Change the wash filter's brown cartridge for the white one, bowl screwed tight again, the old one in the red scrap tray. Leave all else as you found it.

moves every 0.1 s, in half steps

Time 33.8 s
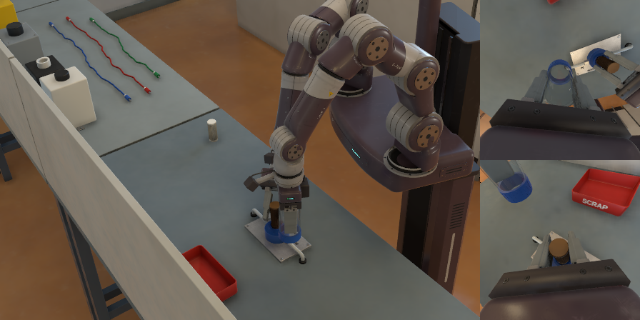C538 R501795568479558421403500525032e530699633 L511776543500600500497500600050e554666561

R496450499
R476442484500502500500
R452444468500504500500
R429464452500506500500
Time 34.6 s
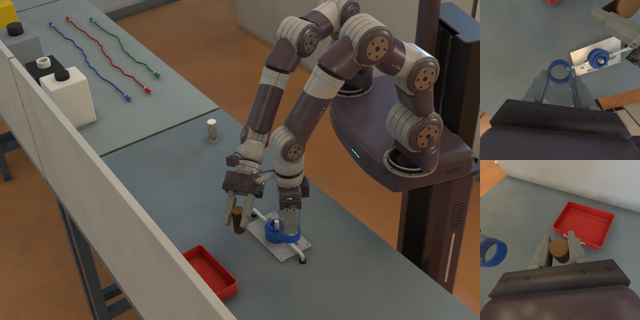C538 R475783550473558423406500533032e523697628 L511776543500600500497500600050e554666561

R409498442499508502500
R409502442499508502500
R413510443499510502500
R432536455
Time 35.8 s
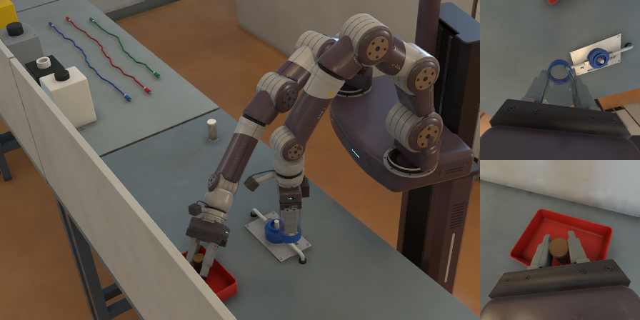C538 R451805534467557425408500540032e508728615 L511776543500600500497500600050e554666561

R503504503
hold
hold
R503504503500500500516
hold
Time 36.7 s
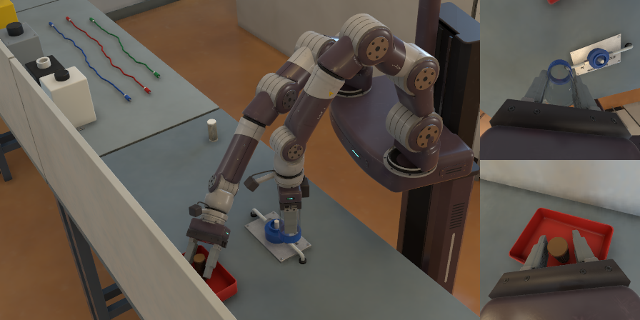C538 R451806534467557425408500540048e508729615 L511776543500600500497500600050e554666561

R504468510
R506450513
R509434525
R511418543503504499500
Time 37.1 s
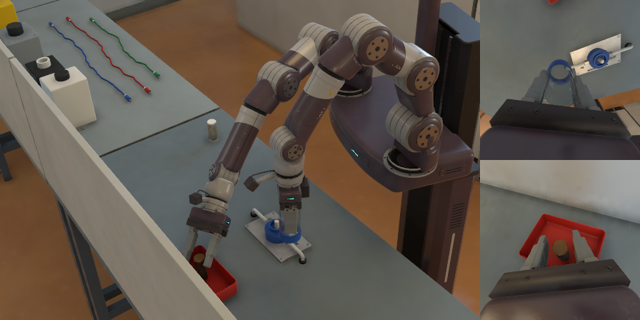C538 R452798536467557425408500540048e510719617 L511776543500600500497500600050e554666561

R510426571503510497500
R511456597504516495500
R510484614505520493500
R508496620507524494500
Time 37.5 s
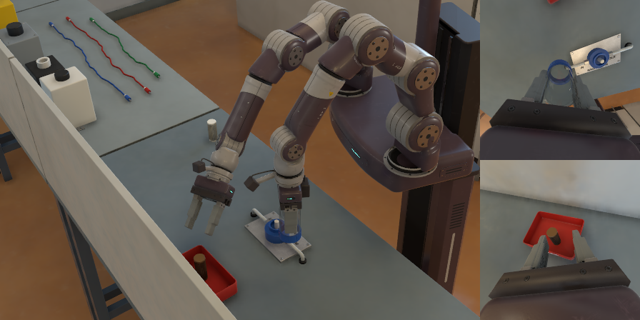C538 R454786555461560430413501550048e514703628 L511776543500600501497499600050e554666561

R508500620506524496500
R509500618506524496500e522466552 Le500502500
R508500620504524495500
R508500620503524497500
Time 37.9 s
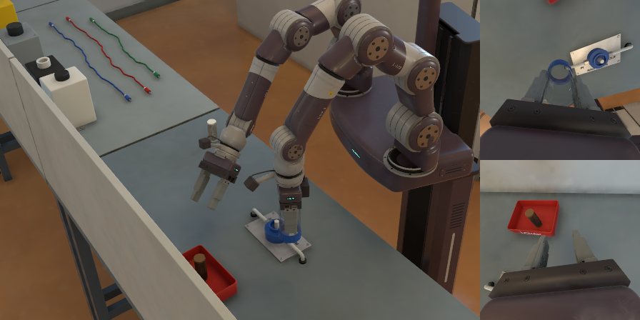C538 R455786580451563440423502564048e520696639 L511776543500600501497499600050e554666561

R508500620503524497500
R508500620505526498500
R508500620505526498500
R508500620503526497500
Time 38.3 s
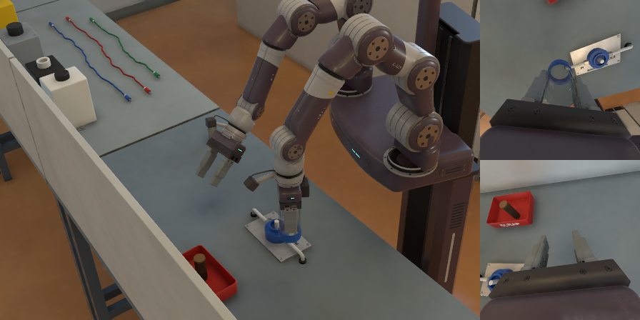C538 R456786602443565449434501575048e525692650 L511776543500600500497500600050e554666561

R507500621503526499500
R507500621503526499500
R508500620503524499500e507482542 Le500502500
R508498620502524501500e497480540 Le500504500
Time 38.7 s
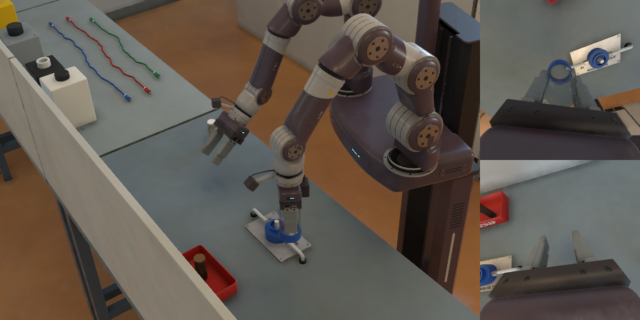C538 R458787630435566462450501587048e528688660 L511776543500600500497500600050e554667561

R507498621502526501500e490480541 Le502504501
R507498621502528501500e497488544
R508498620501526503500e501492546 Le500502500
R510498620501526503500
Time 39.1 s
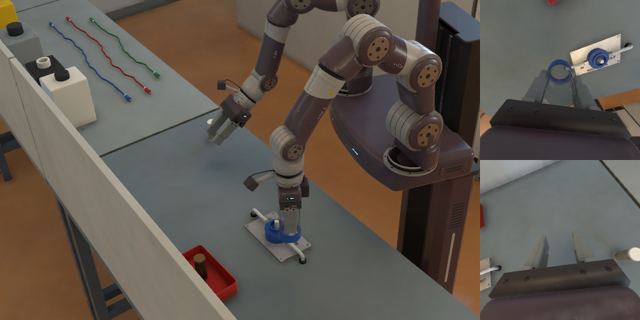C538 R459786655429566474467501594048e527685669 L511776543500600500497500600050e554667562

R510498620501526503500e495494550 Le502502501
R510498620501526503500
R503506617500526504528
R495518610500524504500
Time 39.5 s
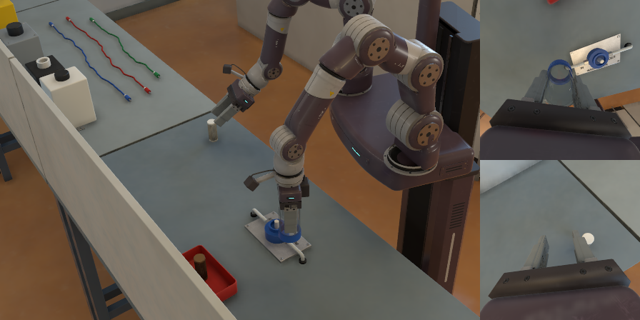C538 R460787680424564487484500599049e527685680 L511776543500600500497500600050e554667562

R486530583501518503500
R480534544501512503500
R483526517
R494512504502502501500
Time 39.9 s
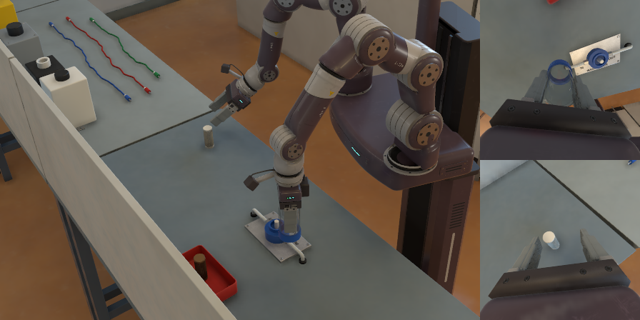C538 R457793691422563494492500600076e523692686 L511776544500600500497500600050e555667562

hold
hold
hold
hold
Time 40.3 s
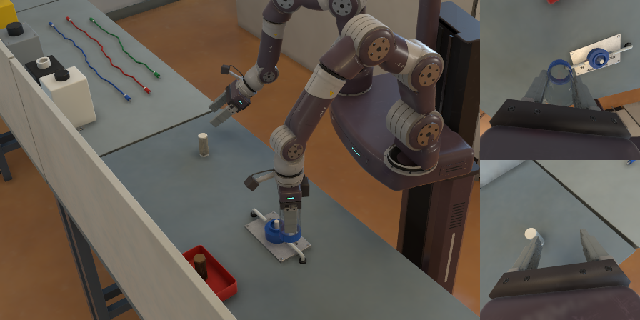C538 R457794691422563494493500600076e522692685 L511776543500600500497500600050e555667562

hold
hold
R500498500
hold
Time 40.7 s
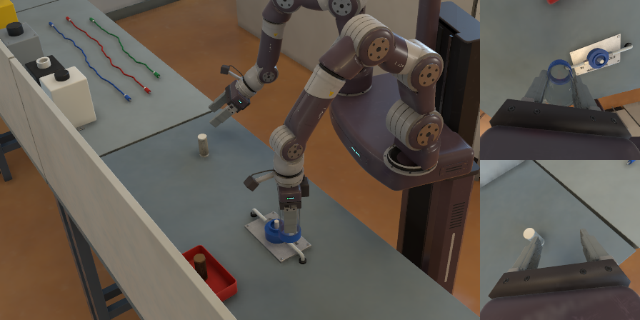C538 R456794691422563495493500600076e522692685 L511776543500600500497500600050e554667562

hold
hold
R494492483
R488488461500498500500
R479492435499488504500
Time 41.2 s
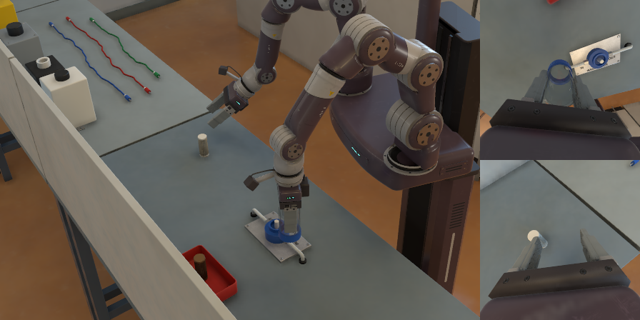C538 R455793688422563494492500600076e522692683 L511776544500600500497500600050e555667562

R473502422499478508493
R470524430498476510500
R470546447498478510493
R474558468e471568497 Le500502500
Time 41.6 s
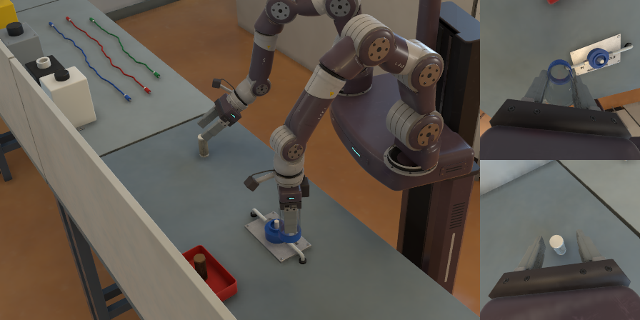C538 R448798673421558482477500597062e516699679 L511776543500600500497500600050e555667562

R480556486499494502494e479560498 Le496498499
R487538495
R493520497
hold
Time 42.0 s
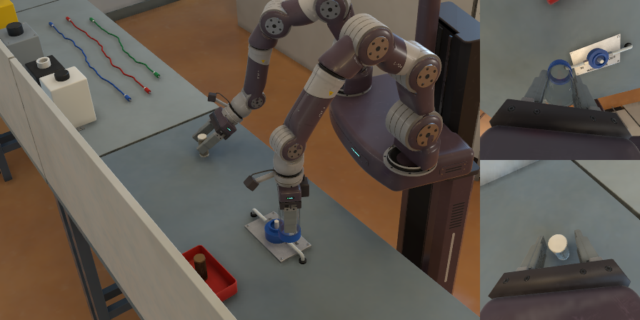C538 R444807671421558479475500597056e512708679 L511776543500600500497500600050e554667562

R502500501
hold
R502498501500500500493
hold
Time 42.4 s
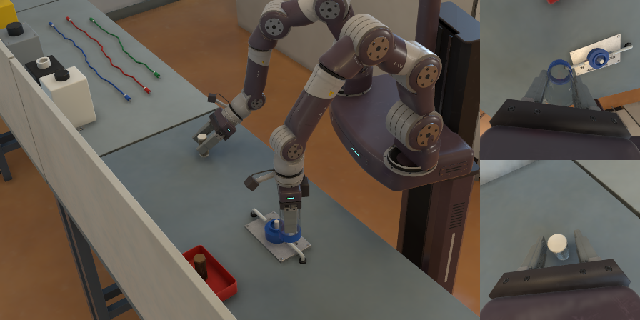C538 R444807671421558479475500597049e512708679 L511776543500600500497500600050e554667562

hold
R502498501500500500493
hold
R502498501500500500493
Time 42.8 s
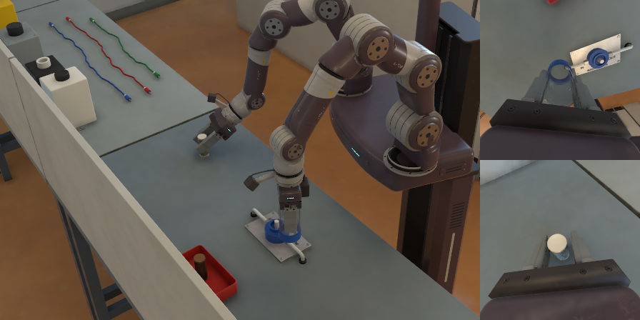C538 R444807671421558479475500597035e512708679 L511776543500600500497500600050e554667562

hold
R503498499499500502493
hold
R502498501500500500493
